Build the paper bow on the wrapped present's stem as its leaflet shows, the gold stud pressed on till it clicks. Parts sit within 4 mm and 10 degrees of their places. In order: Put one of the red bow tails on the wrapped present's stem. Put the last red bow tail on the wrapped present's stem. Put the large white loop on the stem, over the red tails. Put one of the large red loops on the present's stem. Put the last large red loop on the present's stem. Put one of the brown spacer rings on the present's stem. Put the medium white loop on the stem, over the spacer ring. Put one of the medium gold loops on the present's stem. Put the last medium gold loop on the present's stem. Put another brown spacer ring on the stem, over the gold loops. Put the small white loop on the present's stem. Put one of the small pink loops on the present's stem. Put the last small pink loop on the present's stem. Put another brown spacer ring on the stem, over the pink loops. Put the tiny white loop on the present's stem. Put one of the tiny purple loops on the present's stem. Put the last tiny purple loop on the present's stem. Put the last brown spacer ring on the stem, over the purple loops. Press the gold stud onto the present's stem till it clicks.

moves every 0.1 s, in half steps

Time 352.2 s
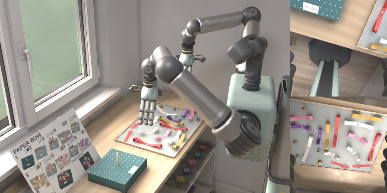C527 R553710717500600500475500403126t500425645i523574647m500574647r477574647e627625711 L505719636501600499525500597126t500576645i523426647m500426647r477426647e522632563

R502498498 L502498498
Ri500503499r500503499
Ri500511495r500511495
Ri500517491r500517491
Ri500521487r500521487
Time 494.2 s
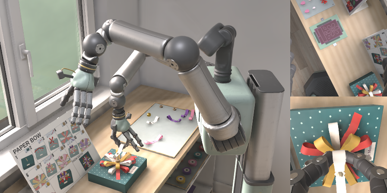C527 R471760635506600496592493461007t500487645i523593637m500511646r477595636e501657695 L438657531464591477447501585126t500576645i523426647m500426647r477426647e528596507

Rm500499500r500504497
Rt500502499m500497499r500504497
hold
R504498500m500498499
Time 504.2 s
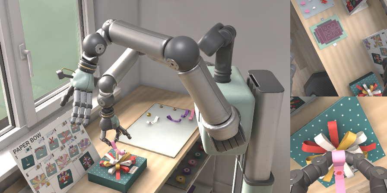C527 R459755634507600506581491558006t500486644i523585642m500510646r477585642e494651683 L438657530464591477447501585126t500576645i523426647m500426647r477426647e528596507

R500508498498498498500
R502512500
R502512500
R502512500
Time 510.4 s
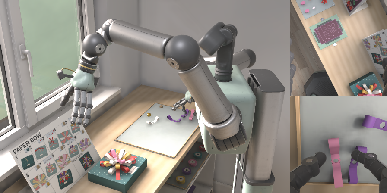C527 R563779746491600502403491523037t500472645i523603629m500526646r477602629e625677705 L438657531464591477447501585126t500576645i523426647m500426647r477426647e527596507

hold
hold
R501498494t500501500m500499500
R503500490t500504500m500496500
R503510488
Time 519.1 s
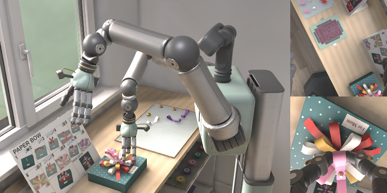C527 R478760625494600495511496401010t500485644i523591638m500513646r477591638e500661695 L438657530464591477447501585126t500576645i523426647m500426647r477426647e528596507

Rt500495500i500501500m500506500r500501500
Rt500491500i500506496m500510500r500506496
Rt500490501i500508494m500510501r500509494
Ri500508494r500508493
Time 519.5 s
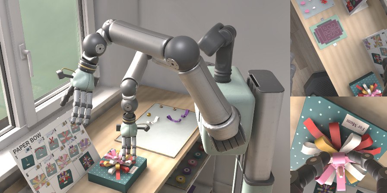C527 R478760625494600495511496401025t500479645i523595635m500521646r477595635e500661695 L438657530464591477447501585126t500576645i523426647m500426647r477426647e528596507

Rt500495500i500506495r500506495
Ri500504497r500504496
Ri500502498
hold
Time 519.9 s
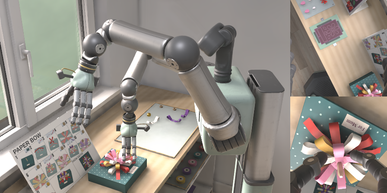C527 R478760625494600495511496401033t500474645i523603629m500524647r477601630e500661695 L438657530464591477447501585126t500576645i523426647m500426647r477426647e528596507

R502502498r500501499
R502506498i500503497
R502512500i500504496e495502492
R502518500i500504496
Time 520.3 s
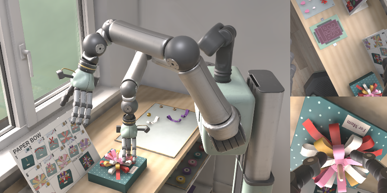C527 R478762625494600495511496401033t500474645i523600632m500525647r477602629e500662694 L438657530464591477447501585126t500576645i523426647m500426647r477426647e528596507

R502520498
R502518500
R502508500
R502494498
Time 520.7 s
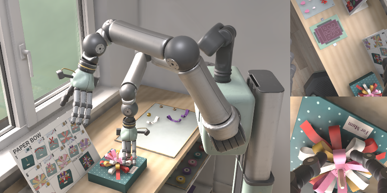C527 R478765625494600495511496401033t500474645i523599632m500525647r477602629e499664694 L438657531464591477447501585126t500576645i523426647m500426647r477426647e528596507

R502484498
R502482500
R502486500
hold
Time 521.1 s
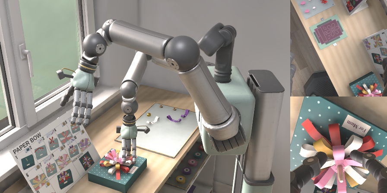C527 R478762625494600495511496401033t500474645i523599632m500525647r477602629e500662694 L438657530464591477447501585126t500576645i523426647m500426647r477426647e528596507

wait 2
Rt500497501m500503501
Rt500485504m500515503
Rt500472505m500532504
Rt500460501m500542500
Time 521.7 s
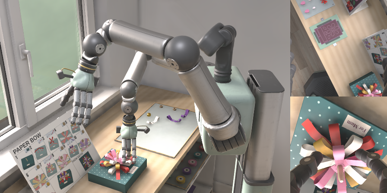C527 R478762625494600495511496401059t500462648i523599632m500539650r477602629e500662694 L438657530464591477447501585126t500576645i523426647m500426647r477426647e528596507

Rt500464497m500535496
hold
Rt500485496
Rm500503499
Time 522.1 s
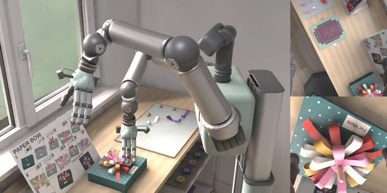C527 R478762625494600495511496401126t500428646i523599632m500573647r477602629e500662694 L438657530464591477447501585126t500576645i523426647m500426647r477426647e528596507

Rt500496499
R503494506t500502499i500504497m500496500
R500488516t500507500m500492500
R497484543500504500500t500510500m500490500
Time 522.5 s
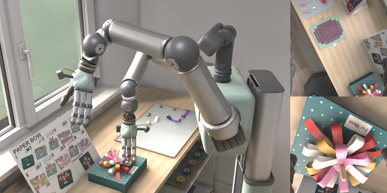C527 R478761626494600495511496401123t500428645i523601631m500569647r477602629e501662696 L438657530464591477447501585126t500576645i523426647m500426647r477426647e528596507

R494484575500508500500t500510500m500490500
R493488603500512502500t500509500m500490500e574498570
R493492619500520502500t500508499m500489500e586502571
R494494627500528502500t500506499m500489500e594512568
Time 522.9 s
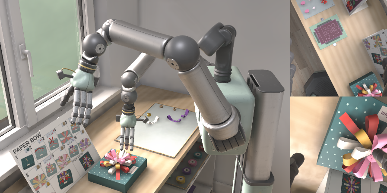C527 R476759647493600495501495400100t500439646i523603629m500556647r477602629e516662710 L438657531464591477447501585126t500576645i523426647m500426647r477426647e528596507

R498498631502534502500t500506499m500488500e591518557
R502504629502536502500t500507500m500488497
R502512631502538502500t500508500m500488492
R506522626502536502500t500509500m500489488
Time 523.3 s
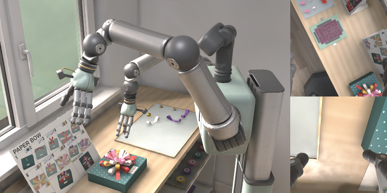C527 R476760676491600497474495403077t500446645i523603629m500541644r477602629e537667722 L438657531464591477447501585126t500576645i523426647m500426647r477426647e528596507

R511530623502536500500t500509499m500490487
R517532623502536500500t500509495m500491491
R522528624502536502500t500509492m500490496
R527520624502536502500t500509489m500491499
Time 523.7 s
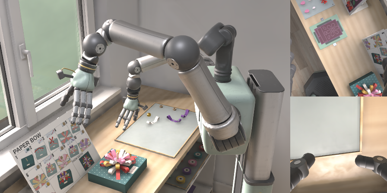C527 R478766700491600500453496412057t500456643i523603629m500530631r477602629e552672726 L438657531464591477447501585126t500576645i523426647m500426647r477426647e528596507

R534512625504536502500t500509487m500494499
R540506624504536502500t500510491m500497500
R545502622502536502500t500509495
R555500615502536502500t500507499m500499500e548516499
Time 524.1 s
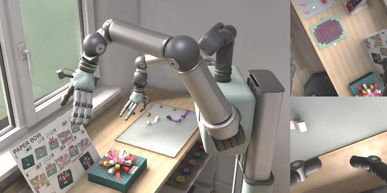C527 R487769731491599504428496430036t500469629i523603629m500523631r477602629e564675727 L438657531464590477447501585126t500576645i523426647m500426647r477426647e528596507

R565500614502536502500t500506500e548520499
R572500607502536500500t500505501e544518497
R579502600504536500500e544516495
R589504595504536500500t500502500
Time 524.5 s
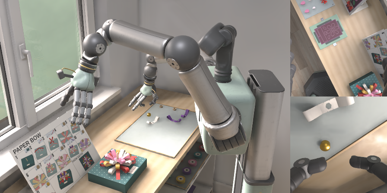C527 R502770755492599507412496453029t500475629i523603629m500522631r477602629e575679726 L438657531464590477447501585126t500576645i523426647m500426647r477426647e528596507

R596506588502536500500
R603510579502534500500
R608516569504530500500
R607522555504524500500e549516487
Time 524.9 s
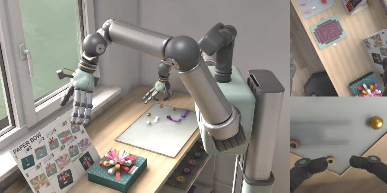C527 R524773773494599510403497477028t500476629i523603629m500522631r477602629e586681724 L438657531464591477447501585126t500576645i523426647m500426647r477426647e527596507

R599526544502516500500e541518488
R580528532502510500500
R550524517
R523516506
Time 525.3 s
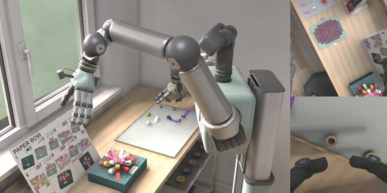C527 R540779781495599511401497485028t500476629i523603629m500522631r477602629e593684722 L439656531464590477447501585126t500576645i523426647m500426647r477426647e527597507

hold
hold
hold
hold
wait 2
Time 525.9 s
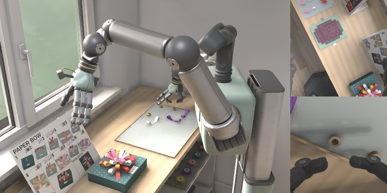C527 R541780781495599512401497485028t500476629i523603629m500522631r477602629e593684722 L438657531464590477447501585126t500576645i523426647m500426647r477426647e527597507

hold
hold
R503510492
R505524489
R507538491
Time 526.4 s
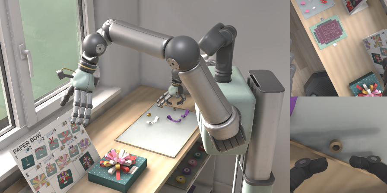C527 R542784780495599512401497485028t500476629i523603629m500522631r477602629e593684722 L438657531464591477447501585126t500576645i523426647m500426647r477426647e527597507

R504546496500500502500
R502540498
R502526498
R502510498
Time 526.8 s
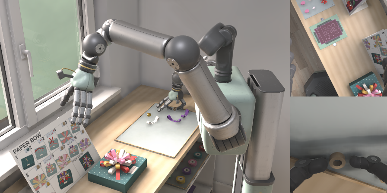C527 R542792780495599512401497485029t500476629i523603629m500522631r477602629e591686722 L438657531464591477447501585126t500576645i523426647m500426647r477426647e527597507

R502504498
hold
hold
Rt500501501m500498500
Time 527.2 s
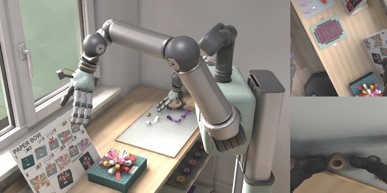C527 R542792780495599512401497485029t500476628i523603629m500522631r477602629e590686723 L438657531464591477447501585126t500576645i523426647m500426647r477426647e527597507

Rt500505501m500495500
Rt500505500m500495500
R502502498t500505500m500495500
Rt500505500m500495500
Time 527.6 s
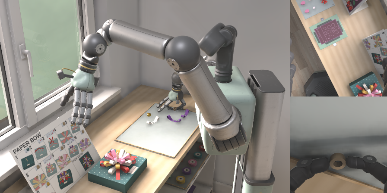C527 R542792780496599512401498485020t500479629i523603629m500517631r477602629e591686723 L439657531464590477447501585126t500576645i523426647m500426647r477426647e527597507

Rm500495500
Rt500501500m500498500
Rt500500499i500499501m500497498r500499501
R502498498t500502499i500495504m500495497r500497503
R502486498t500502499i500494505r500495504
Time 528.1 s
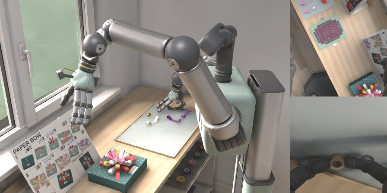C527 R542792780495599512401497485017t500480629i523600632m500514630r477601631e591686722 L438657531464590477447501585126t500576645i523426647m500426647r477426647e527597507

R498470496t500503499i500494505r500494505e506500499
R474454485t500502499i500494505m500497499r500494505e502498500
R447446472500496500500i500494504r500495504
R421450456500490500500i500498502r500494504
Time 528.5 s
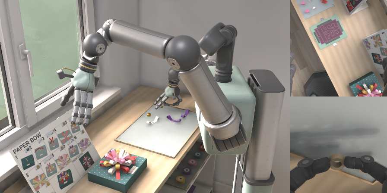C527 R534782776494599512402496482017t500480629i523593637m500514630r477594636e592685722 L439656531464590477447501585126t500576645i523426647m500426647r477426647e527596507

R403460444500484500500
R396464433500478498500i500499500e451488513
R402468428500472498500i500500499e445484514
R401468420500466500500e447476512
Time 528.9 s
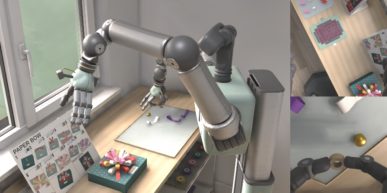C527 R511775761493599511407497464017t500480629i523592637m500514630r477590638e583682725 L438657531464591477447501585126t500576645i523426647m500426647r477426647e527596507

R410474415500466500500i500499501e447476510
R415478407498466500500
R421480402498466500500
R425484398500466500500
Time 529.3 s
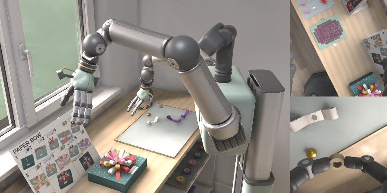C527 R495771744491599509417497444017t500480629i523591638m500514630r477590638e571677727 L438657531464590477447501585126t500576645i523426647m500426647r477426647e527596507

R430488393500466500500
R438488390500466500500
R441488386500466500500
R449484385500466500500
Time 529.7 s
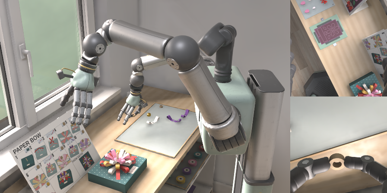C527 R479769717489599507437499423017t500480629i523591638m500514630r477590638e557674726 L438657531464590477447501585126t500576645i523426647m500426647r477426647e528596507

R455478378500464500500
R463470383500466500500e430476485 Le494502505
R467462379500466500500
R473466382500466498500
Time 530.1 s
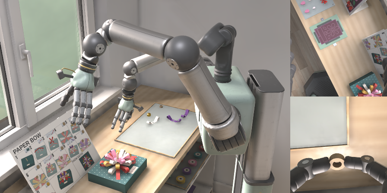C527 R471763694488599505456499410017t500480629i523591638m500514630r477590638e542669723 L438657531464590477447501585126t500576645i523426647m500426647r477426647e527596507

R476474376500466498500
R480480373500466500500e415468461
R484486373500466500500e415470455
R488488375500466500500e414476445
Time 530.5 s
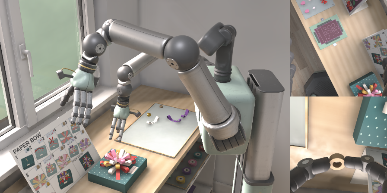C527 R466759664488599502484500401017t500480629i523591638m500514630r477590638e523663715 L438657531464590477447501585126t500576645i523426647m500426647r477426647e527596507

R494490374500466500500e417480441
R496490372498470500500e418484432
R498492373498474500500e422486426
R501498381500482500500
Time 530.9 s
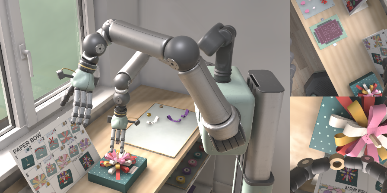C527 R465758636488599500505500400017t500480629i523591638m500514630r477590638e506659700 L438657531464590477447501585126t500576645i523426647m500426647r477426647e528596507

R503502397500488500500
R505506431
R504508459
R502504484
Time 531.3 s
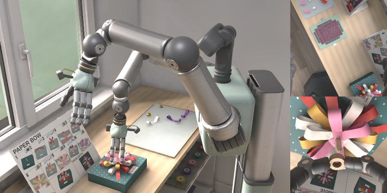C527 R465759623488599500509501400017t500480629i523591638m500514630r477590638e496659688 L438657530464591477447501585126t500576645i523426647m500426647r477426647e528596507

hold
hold
hold
hold
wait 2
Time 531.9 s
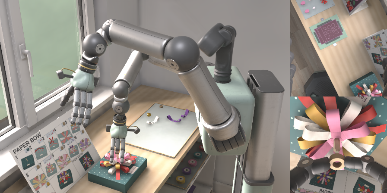C527 R465759623488599499509500400017t500480629i523591638m500514630r477590638e495659688 L438657530464591477447501585126t500576645i523426647m500426647r477426647e528596507

R504500502
hold
hold
hold
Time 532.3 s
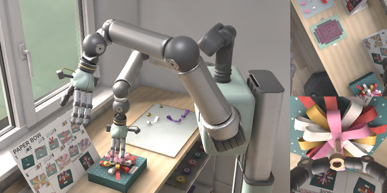C527 R465759623488599499509500400017t500480629i523591638m500514630r477590638e496660688 L438657530464591477447501585126t500576645i523426647m500426647r477426647e528596507

R502502498
R502506498498500500500
R504506498496500498500
R504506500
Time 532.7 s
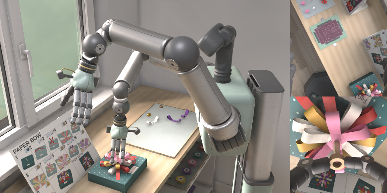C527 R466761623489599497509498400017t500480629i523591638m500514630r477590638e496661689 L438657530464591477447501585126t500576645i523426647m500426647r477426647e528596507

R502510500
R502512500
R504512498
R504512498
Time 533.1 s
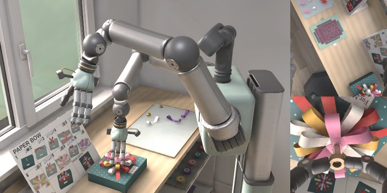C527 R466764623489599497509498400017t500480629i523591638m500514630r477590638e496662689 L438657530464591477447501585126t500576645i523426647m500426647r477426647e528596507

R502518500
R500524500
R502528500
R502526500e496510496
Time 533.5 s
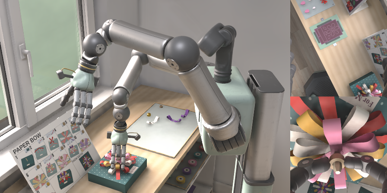C527 R466769623489599497509498400017t500480629i523591638m500514630r477590638e495666688 L438657530464591477447501585126t500576645i523426647m500426647r477426647e528596507

R502514500
hold
hold
hold
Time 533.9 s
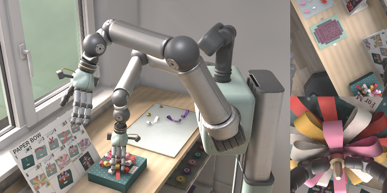C527 R466771623489599497509498400017t500480629i523591638m500514630r477590638e494666688 L438657530464591477447501585126t500576645i523426647m500426647r477426647e528596507

R502500500t500501500m500498500
R502504500t500499500m500499500
Rm500501500
Rt500499500
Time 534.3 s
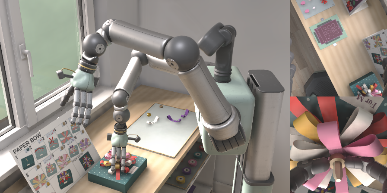C527 R466771623489599497509498400018t500479629i523591638m500515631r477590638e494666688 L438657530464591477447501585126t500576645i523426647m500426647r477426647e528596507

Rt500499500m500501500
R502496498t500498500m500502500
R502486498t500495500i500501499m500506500r500501500
R502474500t500493500i500506496m500509499r500506496
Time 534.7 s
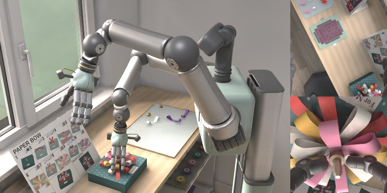C527 R466770623488599497509498400025t500476629i523591638m500519631r477591638e494666688 L438657530464591477447501585126t500576645i523426647m500426647r477426647e528596507

R501456506t500495500i500509493r500509494
R499442510500502500500t500498500i500509493r500509493
R499450510500504500500m500502500r500506495
R501468508r500503497
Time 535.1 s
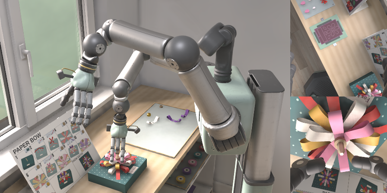C527 R466760625488599497507498400034t500473628i523600632m500525630r477599632e497661691 L439657531464590477447501585126t500576645i523426647m500426647r477426647e528596507

R502484504i500503497r500504497
hold
R502498498i500502498r500503497
Ri500504496r500501499
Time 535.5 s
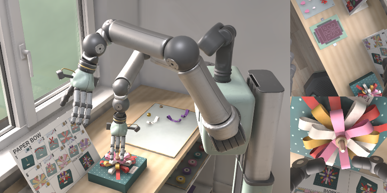C527 R465759625489599497507498400034t500473629i523599632m500525630r477602629e498660691 L438657530464591477447501585126t500576645i523426647m500426647r477426647e528596507

Rt500500501i500504496m500500501
Rt500495506m500506506
Rt500482515m500521515
Rt500466517m500537516
Rt500458510m500541509
